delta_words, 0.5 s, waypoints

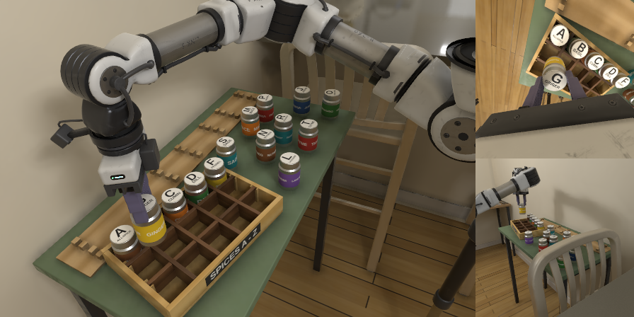R -180 401 401, 1 100 0, -10 0 99, 43. Base. Camera 585, -4 62 78, 100 7 0

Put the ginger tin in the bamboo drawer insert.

R left 18 down 12 near 19 tipaway 0 close 9 B500500500
